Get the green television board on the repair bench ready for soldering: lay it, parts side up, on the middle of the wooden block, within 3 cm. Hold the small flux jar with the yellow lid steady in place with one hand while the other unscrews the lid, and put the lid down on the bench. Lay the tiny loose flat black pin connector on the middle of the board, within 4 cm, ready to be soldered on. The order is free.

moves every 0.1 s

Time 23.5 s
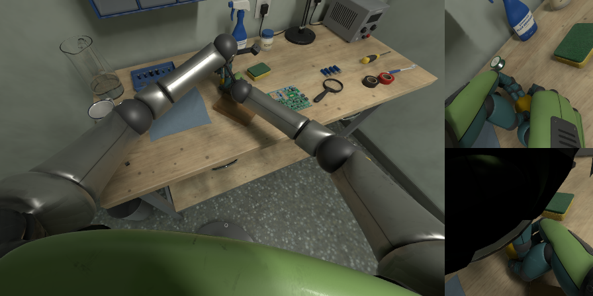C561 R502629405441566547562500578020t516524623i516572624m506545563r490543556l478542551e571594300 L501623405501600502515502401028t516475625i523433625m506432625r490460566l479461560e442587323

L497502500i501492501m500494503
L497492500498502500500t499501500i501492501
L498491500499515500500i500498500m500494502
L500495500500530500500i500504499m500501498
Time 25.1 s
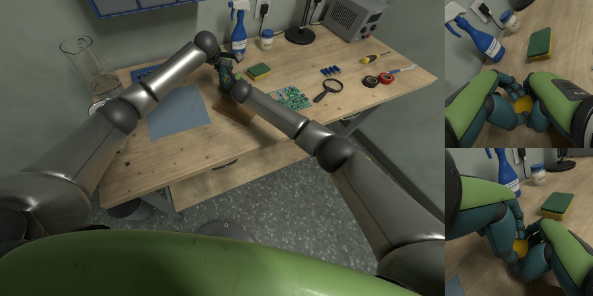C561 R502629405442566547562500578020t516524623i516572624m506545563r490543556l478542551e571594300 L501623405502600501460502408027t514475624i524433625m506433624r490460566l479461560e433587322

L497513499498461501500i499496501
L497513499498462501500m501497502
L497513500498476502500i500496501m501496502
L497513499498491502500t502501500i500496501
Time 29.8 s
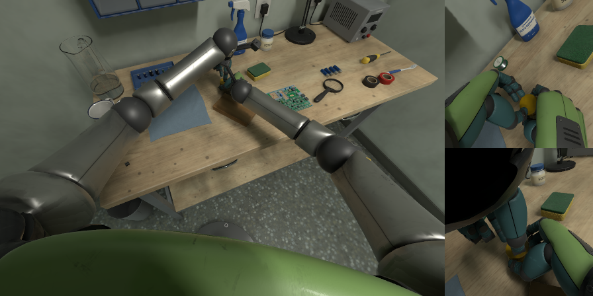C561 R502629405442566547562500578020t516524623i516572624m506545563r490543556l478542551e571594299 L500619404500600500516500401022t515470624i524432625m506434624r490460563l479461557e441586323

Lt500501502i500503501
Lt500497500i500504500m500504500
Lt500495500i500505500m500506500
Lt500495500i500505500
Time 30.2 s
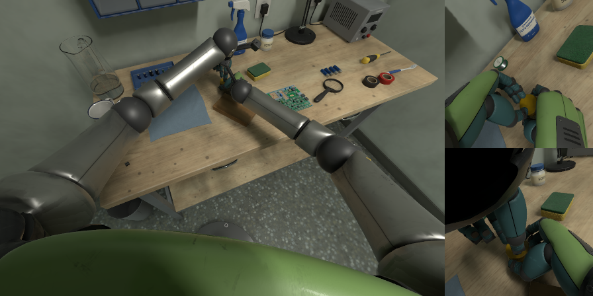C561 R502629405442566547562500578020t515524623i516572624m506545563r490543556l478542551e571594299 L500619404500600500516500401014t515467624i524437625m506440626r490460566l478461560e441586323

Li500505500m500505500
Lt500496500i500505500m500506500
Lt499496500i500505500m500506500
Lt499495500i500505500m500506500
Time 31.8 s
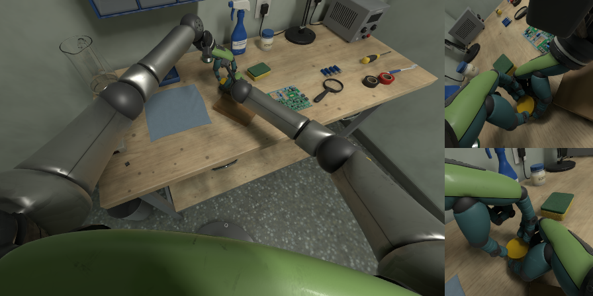C561 R502629405442566547562500578020t515524623i516572624m506545563r490543556l478542551e571594299 L500620405500600500403500474029t515475625i524431626m506431626r490460566l478461560e439577326

L501508500501520500500
L500513500
L500516499m501498500
L501515500499494501500m501496501e493507498
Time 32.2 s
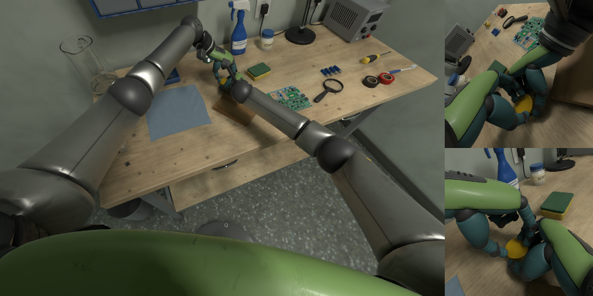C561 R503630405441566547563500578020t516524623i516572624m506545563r490543556l478542551e571595299 L500623405501600501401501484027t515475625i524432625m506434624r490460566l478461560e445575327

L500512500499479502500i500498500m501495501
L499512499499466502500m500493502
L499511499499460502500i500496501m500493502
L499511500498459502500t501500500m500493502
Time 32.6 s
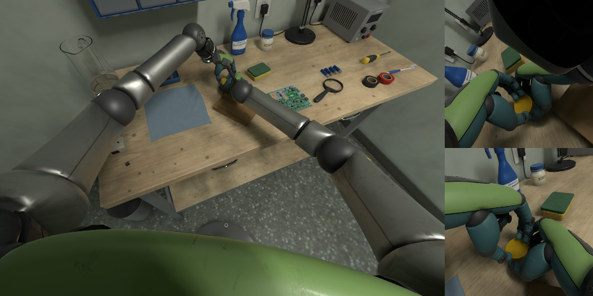C561 R503629405441566547562500578020t516524623i516572624m506545563r490543556l478542551e571594299 L501623405501600500421501438028t514475624i524433625m507432624r490460566l478461560e432581324

L499511501499457502500m500494502
L498512500499456501500i499496501m500494502
L498512500499454501500i499495501m499494502
L498512500498452502500t503501500
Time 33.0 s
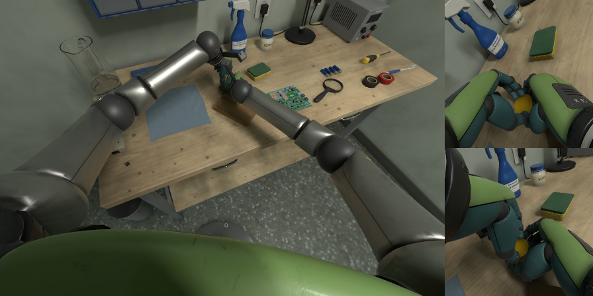C561 R502629405441566547562500578020t515524623i516572624m506545563r490543556l478542551e571594300 L501623405501600501475501403029t514475624i523431625m506430625r490460566l478461560e431583323

L498512500498450502500
L498512499499465501500m500496502
L498512499500484501500m500495502
Lt501496500i501501500m500500501r500500499l500500499
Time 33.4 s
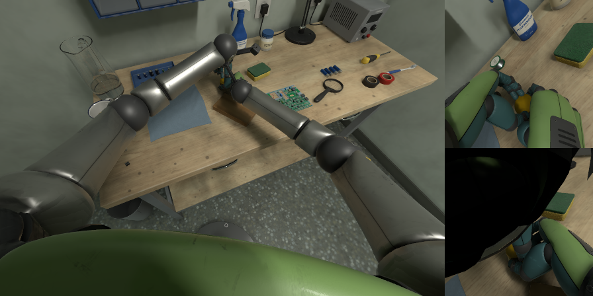C561 R502629405441566547562500578020t515524623i516572625m506545563r490543556l478542551e571594300 L501623405501600502515501401030t514475624i523430625m506429625r490460566l478461560e440584324

Lt501492499i500504500m500503500r500500497l501500497
Lt501489498i500505499m500504499
Rt501533488i504463486 L498511499m500504499r500500498
Rt500514496i501484496 L498502498498498501500t501495499i500502500m500501500
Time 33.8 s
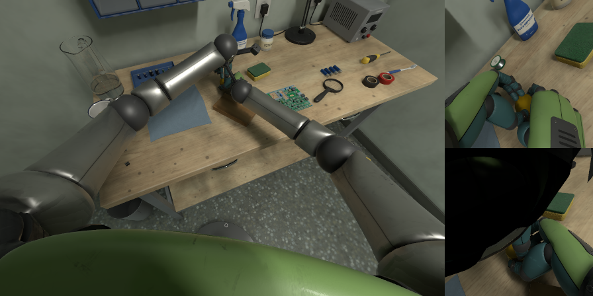C561 R502630405442566547562500578020t516524623i518572625m506545563r490543556l478542551e571594299 L500623405501600501516501401024t515471624i524431625m506433624r490460563l479461557e440584324

Rt500499500i499500500 L498491499498496501500t500504500i500497500m500494501r500500501l500500501
Ri499501500 L499488500t500513501i500491501m500490502r500500502l500500502
R501505499t499500500i499502500 L501492500t500514501i500490500m500491501r500500502
R501505499t499499500i500502500 Li500494500r500500502
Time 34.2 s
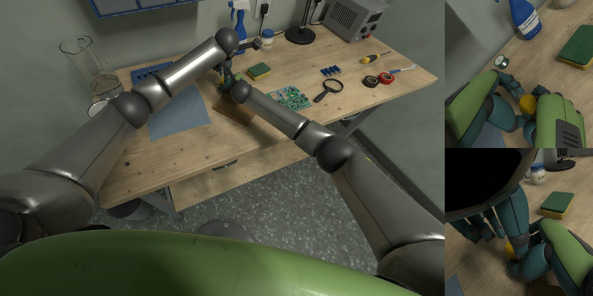C561 R503630405442567546562500578025t517521624i517575625m506545563r490543556l478542551e571594299 L500620404500600500519500402040t515480624i523424626m506424625r490460565l479461559e441582324

R501503499t499497500i500503500m500500501 Lt500505500l500500501
R501502499t498490500i499508500m500499505r500498504l500499501 Lt500504500
Rt498490500i498509500m500500506r500499504l501498505 L500500500t500504500
Rt499491500m500500506r500500505l500499504
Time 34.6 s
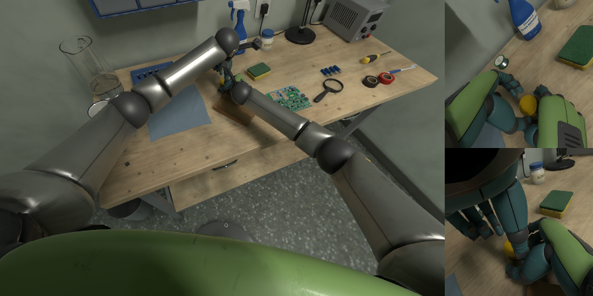C561 R503631404442567546563500578038t516512624i515585625m506544568r490541560l479540554e571595299 L500620404500600500519500402047t514485624i523422625m506422625r490460566l479461560e441582324

Rt498494500i499500500m500500506r500499505l500499503 Lt501502500
Ri500496500m500499505r500499505l501498503
Rt498499500r500499503l501499503
Rt498500501r500500502
Rt499501501i500498500l500501502 Lt501501500
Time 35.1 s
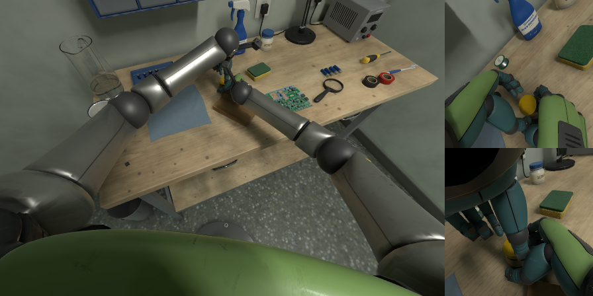C561 R503631404442567546563500578039t515508624i515582625m506543574r490540565l479539558e571595299 L500620404500600500519500402048t515485624i523422625m506422625r490460566l479461560e441582324

Rt500505500i500495500r500500501 Lt501500500
Rt500504500i500495500l500500501
Rt500504500i500495500
Rt500504500i500495500
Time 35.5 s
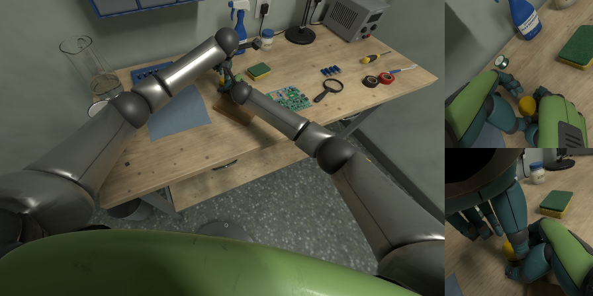C561 R503631404442567546563500578033t516512625i515576625m506543574r490540566l479539559e571595299 L500620404500600500519500402047t516485624i523422625m506422625r490460566l479461560e441582324

Ri500495500
Rt499504500i500496500 Lt499500500
Rt499503500i500498500
Rt500511499i501490499m500500498r500500498l500500499
Rt500519497i502482496m500500497r500500497l501500497
Rt501522496i503480495m500500497r500500497
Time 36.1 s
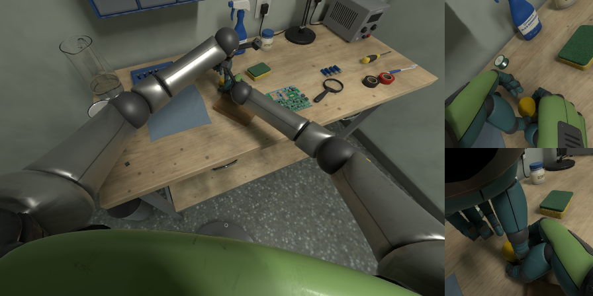C561 R503631404442567547563500578028t516515624i515572625m506543571r490540564l479539557e571595299 L500620404500600500519500402046t515484624i523422625m506422625r490460566l479461560e441582324

Rt501524495i503478494m500500497r500500497l501501497
Rm500500497r500500497
Rm500500497r500500497l500500498
Rm500500497r500500497l500500498 Lt500501501
hold
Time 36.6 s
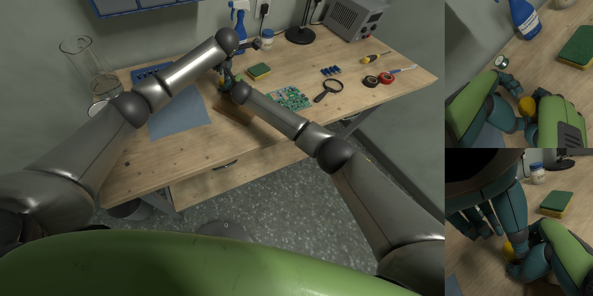C561 R503631404442567547563500578027t516516624i516572625m506543567r490540560l479540554e571595299 L500620404500600500519500402047t515484624i523422625m506422625r490460566l479461560e441582324

Rm500500497r500501497l500501498 L499505500
L498510500t501501500
L498513500e497503499
Rm500501498r500501499l500501499 L499513500
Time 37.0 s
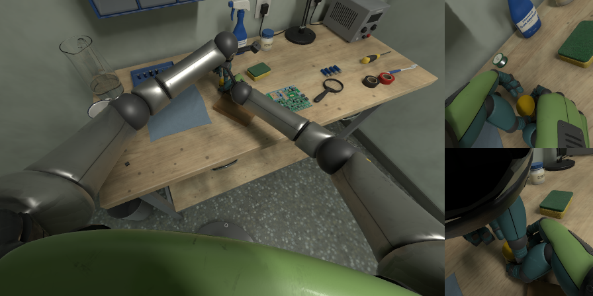C561 R503631404442567547563500578027t516516624i516572625m506544564r490541557l479541552e571595299 L499623404500600500519500402046t515484625i523422625m506422625r490460566l479461560e440583324

L500508500
Lt500502499
Rr499501499
hold
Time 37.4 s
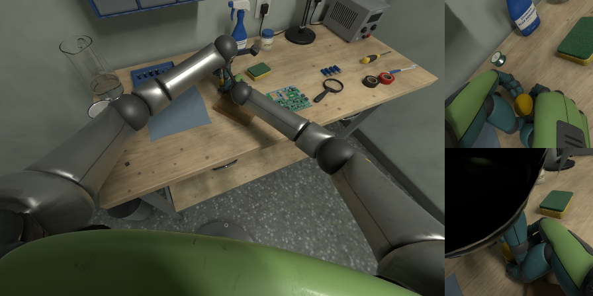C561 R503631404442566547563500578027t516516624i516572625m506545563r490542557l478541551e571595298 L499625405500600500519500402046t515484624i523422625m506422625r490460566l479461560e440584323

Lt500501500i500501500m500502500
Li500505500m500505500
R500500501 Lt500500501m500505500
Li500505500m500505500
Li501500500m500505500
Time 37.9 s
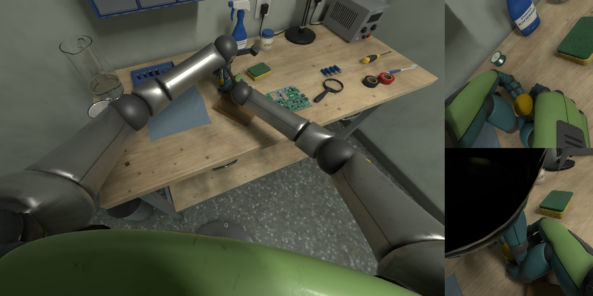C561 R503631404442566547563500578027t516516624i516572625m506545563r490542556l478542551e571595298 L499625405500600499519499402041t515483625i524426625m506427626r490460566l479461560e441584323

Lt500496500i500501500m500501500
Rt502522496m500501500l500500499 Lt501488498i499504499m500504498r500499498l500500498
Lt501481496i499508499m500507497r500500497l501500497
Lt502479495i499510498m500510497r500500497
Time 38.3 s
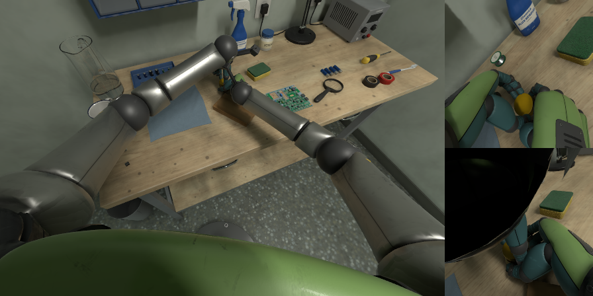C561 R503631404442567547563500578028t516516624i516572625m506545563r490542556l478542551e571595299 L500625404500600500519500402039t515481625i524426625m506428625r490460564l479461558e440584323

Lt501479495i499512498m500511497r500500497l501499497
Lr500500497
Lr500500497l500500498
Lr500500497l500500498
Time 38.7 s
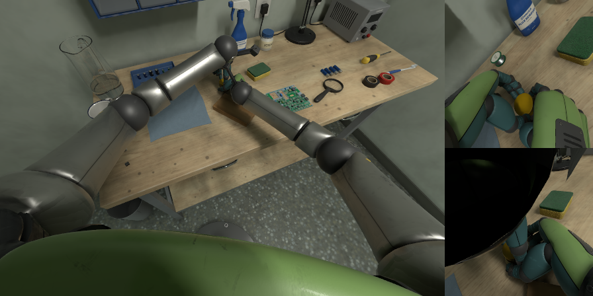C561 R503631404442567547563500578028t516516624i516572625m506545563r490543556l478542551e571595299 L499625404500600500519500402038t515481624i524427625m506428625r490460561l479460555e440584323

hold
L500499500r500499497l500499498
L500495500
L500491500t502481496i499510498m500510497l500499498
